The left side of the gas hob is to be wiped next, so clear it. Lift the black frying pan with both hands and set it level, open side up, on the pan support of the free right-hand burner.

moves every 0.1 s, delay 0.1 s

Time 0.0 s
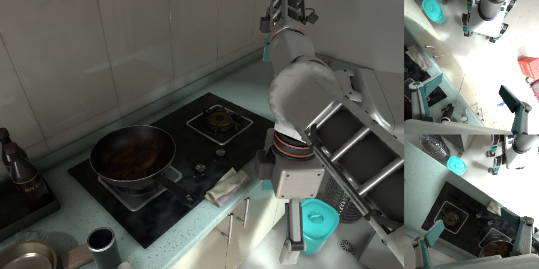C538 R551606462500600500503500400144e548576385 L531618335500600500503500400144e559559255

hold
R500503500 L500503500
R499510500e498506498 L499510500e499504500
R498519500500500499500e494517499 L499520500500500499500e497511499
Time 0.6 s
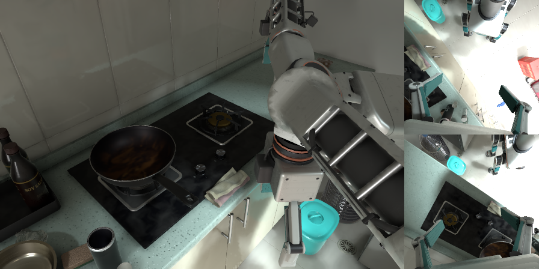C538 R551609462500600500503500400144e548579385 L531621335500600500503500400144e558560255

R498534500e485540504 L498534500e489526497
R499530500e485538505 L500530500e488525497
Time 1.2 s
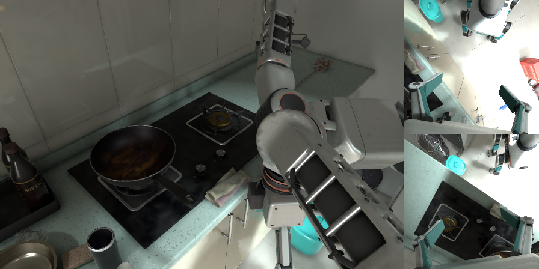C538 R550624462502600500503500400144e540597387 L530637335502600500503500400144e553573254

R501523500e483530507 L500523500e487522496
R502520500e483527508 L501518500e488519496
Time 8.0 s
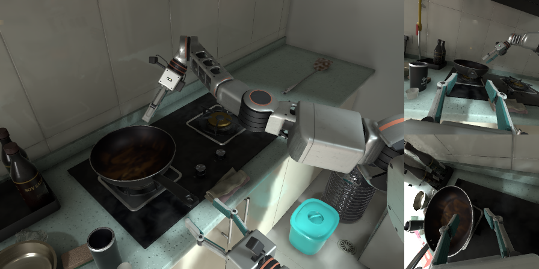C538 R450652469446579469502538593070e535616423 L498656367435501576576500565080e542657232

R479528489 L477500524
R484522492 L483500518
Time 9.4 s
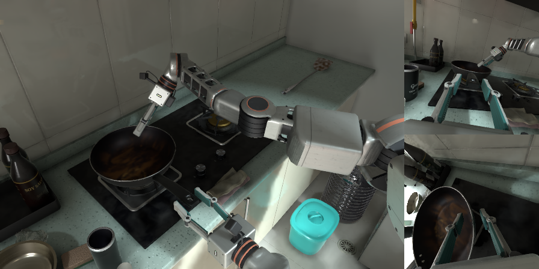C538 R442663465446578469502538593035e535622424 L490656377435501576576500565044e540655243

R500499500500500500470 L500500500500500500462
hold
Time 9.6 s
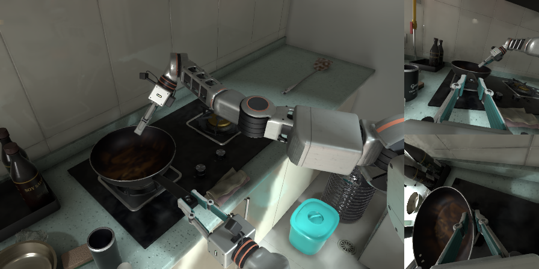C538 R442663465446579470502537593008e535622424 L490656377435501576576500565032e540655243

hold
R500497499 L500498500
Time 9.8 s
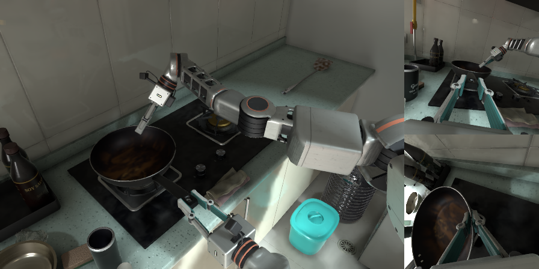C538 R442663465446579470502537593007e535622424 L490656377435501576576500565032e540655243

R500492499 L500494500
R500485499 L500486500
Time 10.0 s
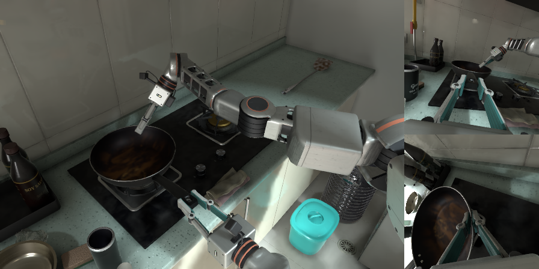C538 R442663465447579470502537593007e535622424 L490656376434501575575500566032e539655243

R501477499 L501478500
R501473499 L501473500
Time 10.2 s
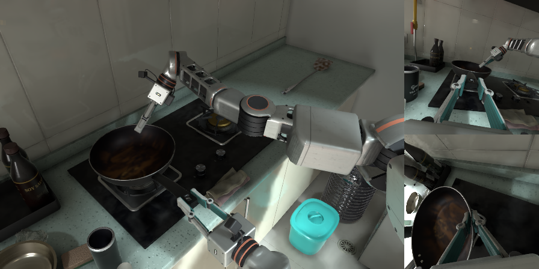C538 R442661465447579470502537593007e535621425 L490653376434502575575499566032e539654243

R501471500 L501474501
R501477500 L500479501
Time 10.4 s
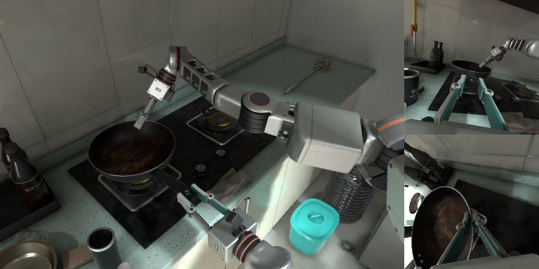C538 R442655465447579470502537593007e536618426 L490648376434502575575500566032e538649243

R501485500
R501493499499500501500
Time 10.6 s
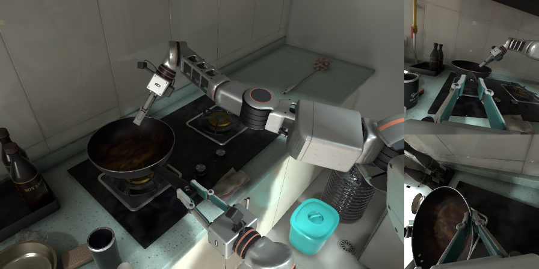C538 R442653465447579470502537593007e536616427 L490646377434502575575500566032e538648243

L500498500
hold
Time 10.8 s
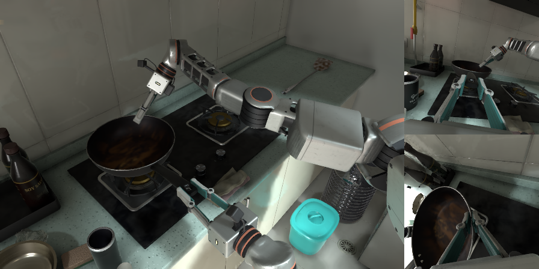C538 R442652465446579470502536593007e536616427 L490645377434502575575500566032e537647243

hold
hold
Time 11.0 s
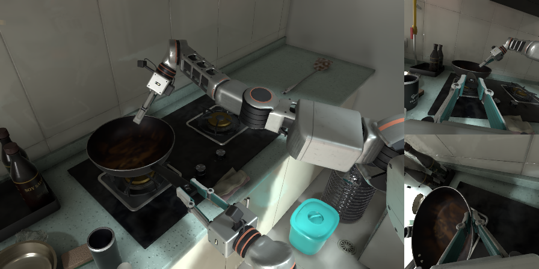C538 R442652465446579470502536593007e536616426 L490645376434502575575500566032e537647243

Le502510501
R500499499 Le505521502
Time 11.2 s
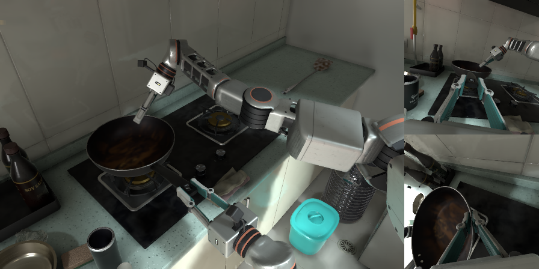C538 R442652465446579470502536593007e536616426 L490645376434502575575500566032e537647243

Le507530504
Le509535505
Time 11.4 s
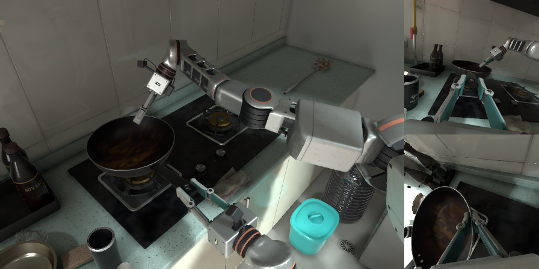C538 R442652465446579470502536593007e536616426 L490645376434502575575500566032e538649243

R503498501 L502499502e509531506
R508498505499502501500 L504500504500502501500e507521506
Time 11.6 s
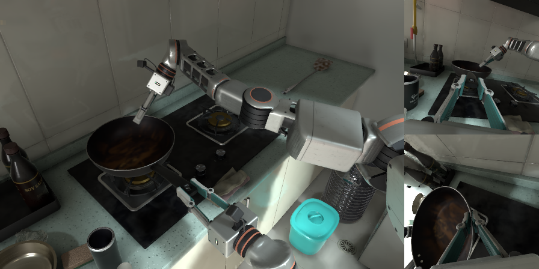C538 R442652465446579470502536593007e536616426 L490645376434502575575500566032e539654243

R515498511499503501500 L507499508500503501500
R525498518499505500500 L511500513500505500500
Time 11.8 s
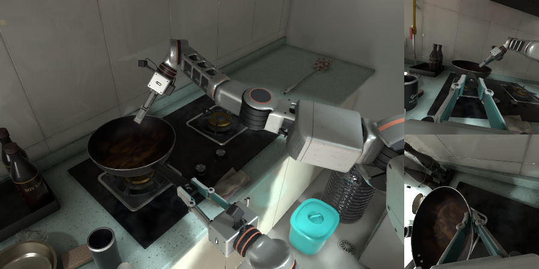C538 R443652466446579471502536593007e536616426 L490645377435502576576500565032e540658244

R534499526498506500500 L516500518500506500500
R544499534498508500500 L520500524500508500500
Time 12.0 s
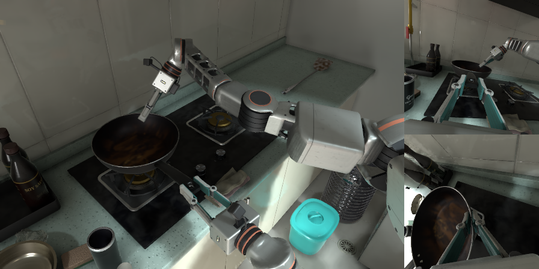C538 R449652471445579473506536593007e535617423 L493645380438502578578500562032e541659246

R551498538499509500500 L523499527500509501500
R555497541499510500500 L524498529500510501500
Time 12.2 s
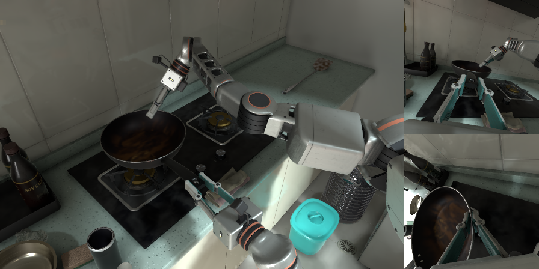C538 R455652475444579474509537593007e535617422 L495645383440502580580500560032e540659247

R557498542499510500500 L524498531500510501500
R557498542499510500500 L524499532500511501500
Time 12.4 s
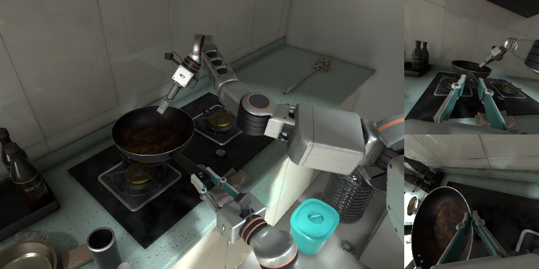C538 R464652482443579477514536592007e534618421 L499645388445502583583500555032e540658250

R557498542499510500500 L524499533500511501500
R557498541499510500500 L524499533500511500500
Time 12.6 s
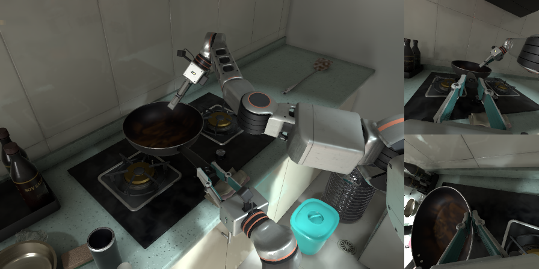C538 R473652489441579481519536591007e535617422 L503644393450502586586500550032e540657252

R558498542499511500500 L524499534500511500500
R558498542499511500500 L523499535500511500500
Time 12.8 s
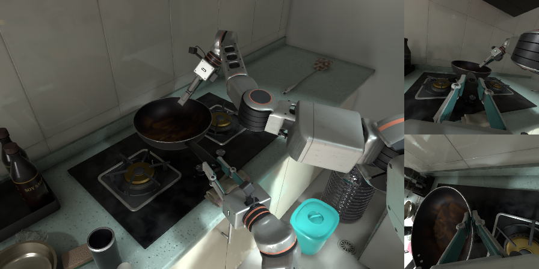C538 R482652496441579484524536590007e536616424 L507644399454501589589500546032e539656256

R558498542499511501500 L523500536500511501500
R558498541499510501500 L523500536500511501500
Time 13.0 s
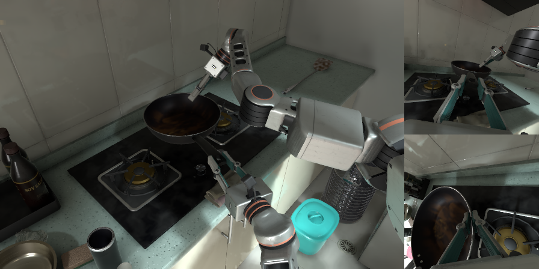C538 R492652503440579488529536589007e537615427 L511644404460501592592500540032e539654260

R558499541499510501500 L523499537499510501500
R558500541499510500500 L523499538499510500500
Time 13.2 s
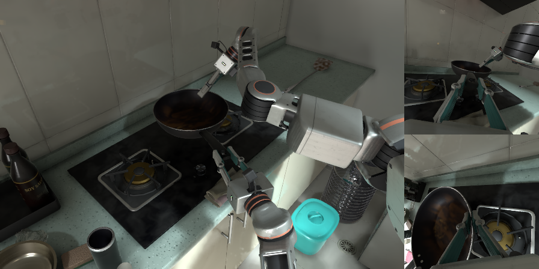C538 R503652512439579492535536586007e540612434 L515645412467501594594500533032e539652266

R558500541499511500500 L523501539499510500500
R559501541499511500500 L522503540500511500500
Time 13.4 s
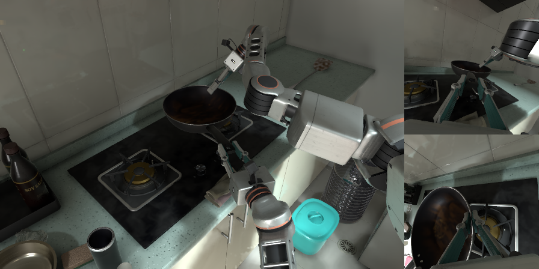C538 R510652517439579494539536585007e541612436 L518644417471501596596500529032e539651268

R557503539499511501500 L521504539500510500500
R551506535499509501500 L520507536500509501500
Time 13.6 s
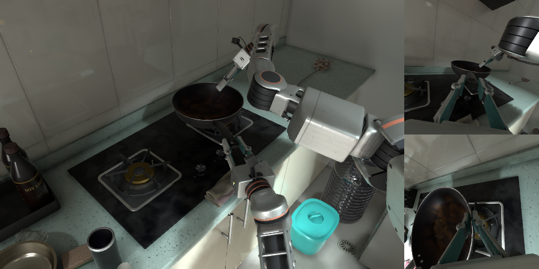C538 R520652524439579498544536582007e544611441 L521645423477501597597500523032e540649274

R541510528499508501500 L516510530500507501500e510505527
R530514520 L511515521500505500500e511513521
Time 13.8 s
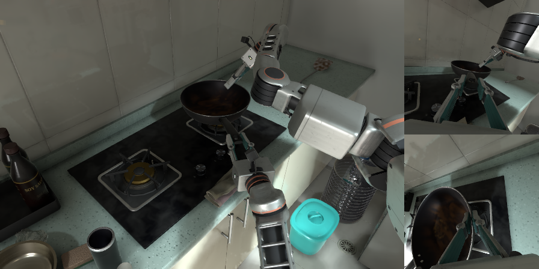C538 R529654531438579502549536579007e549611448 L525647430483502598598500517032e542648281

R520517512499504501500 L507518514500504500500e510517514
R511517506 L504518507e508516508
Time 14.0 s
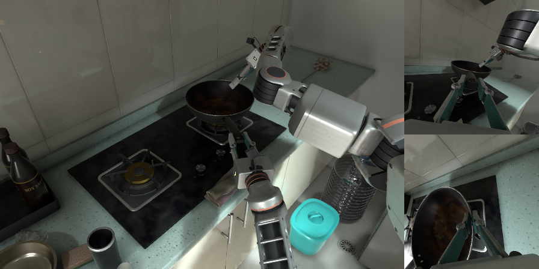C538 R533656533439579503551536578007e549611450 L526649432484502599599500516032e543649283

R506515503 L502516503e505512504
R502511500 L501513501e504510502
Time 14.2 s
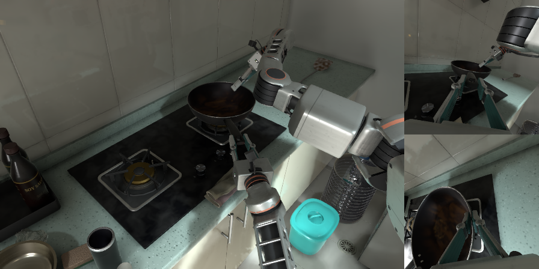C538 R534659534439579504551537578007e550613451 L527652434486502599599500514032e545653284

R501509500 L501510500e503507501
R501506499 L500507500e502505501
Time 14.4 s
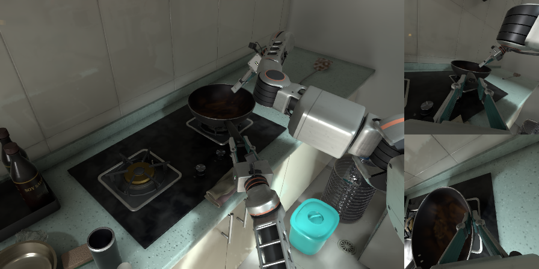C538 R535662534439579504552536578007e550615451 L527655434486501599599500514032e546655285

R500504499 L500505500e501503500
Le500501500
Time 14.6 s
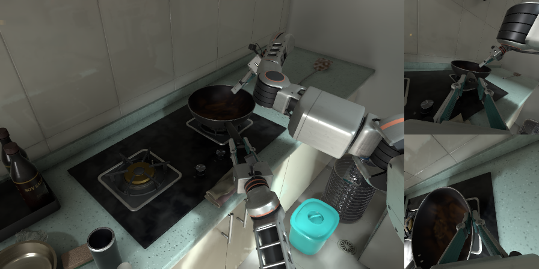C538 R534663534439579504552537578007e550616451 L527656434486502599599500514032e546656285

hold
hold
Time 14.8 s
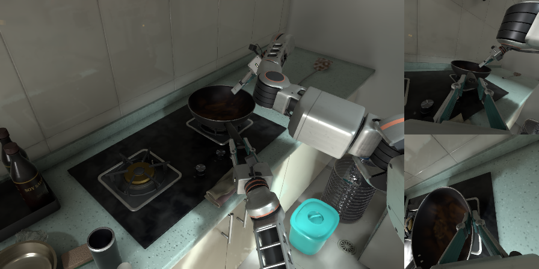C538 R535663534438578504551537578007e550616451 L527656434486501599599501514032e546657285

hold
R500501499499500500540 L500501500500500499540
R500501499499500500540 L499501500500500499540
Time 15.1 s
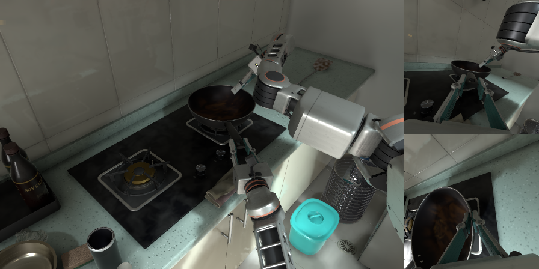C538 R535663534438578504551537578007e550616451 L527656434486501599599501514032e546657285

R500501499499500500540 L499501500500500499540
R501501500499500500540 L498500499500500500539
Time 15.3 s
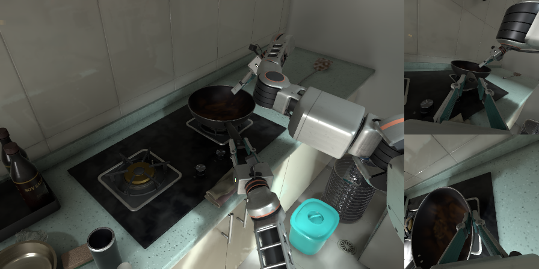C538 R534663534438578504551537578008e550616451 L528656434486501599599501514042e546657285

R501500500499500500533
hold
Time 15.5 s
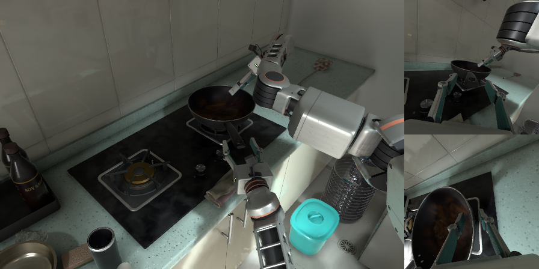C538 R534663534438578503551537577046e550616451 L527656434486501599599500514081e546657285

R500500500
hold
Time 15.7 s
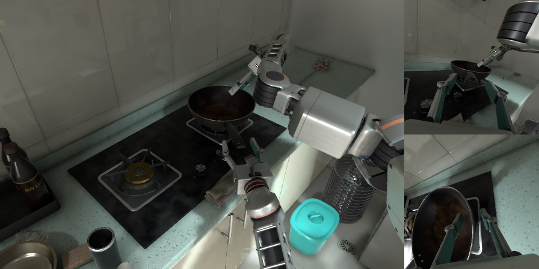C538 R534663534438578503551538577059e550616452 L527656434486501599599500514081e546657285

hold
R504495500 L501499494
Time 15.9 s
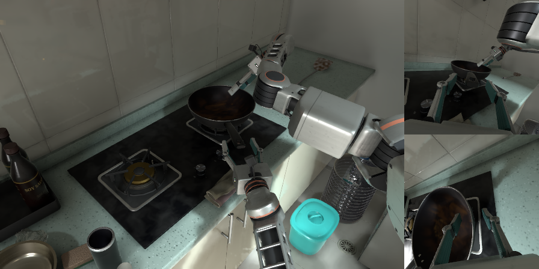C538 R534663534438578503551538577060e550616452 L527656434486501599599501514081e546657285

R509488500 L502499486
R516479499 L504497475
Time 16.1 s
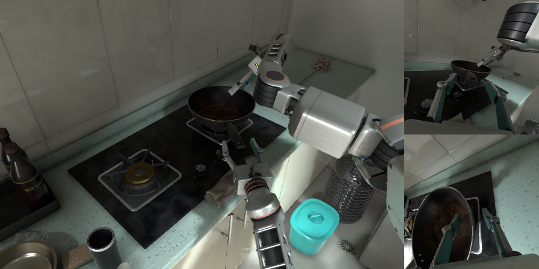C538 R535663534438578503551538577060e550616452 L527656433486501599599501514081e546657285

R521472499 L505495466
R524467499 L506492459
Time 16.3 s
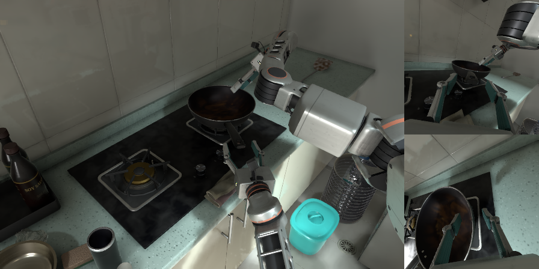C538 R539658534438578503551538577060e552611452 L528656427485501599599500515081e544658278

R526464499 L506489455
R525465499 L507486457
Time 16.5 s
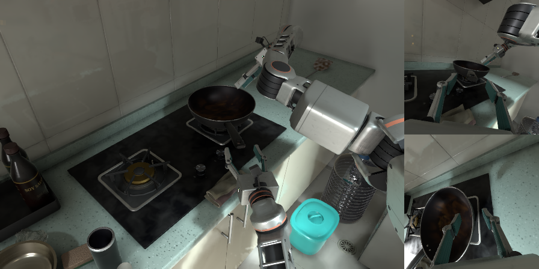C538 R543652534438578503551538577060e554606453 L529654420485501599599501515081e542658271

R522468499 L507485461
R517474499 L505486469
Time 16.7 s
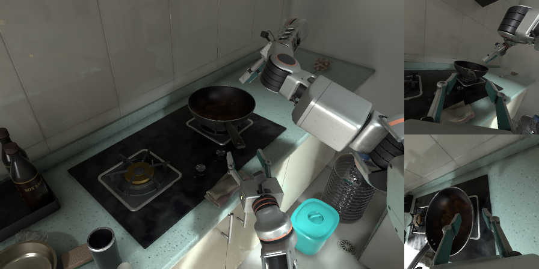C538 R546648533438578503551538577060e555603453 L530652414485501599599501515081e541657267

R512481499 L504488477
R508488500 L502492485
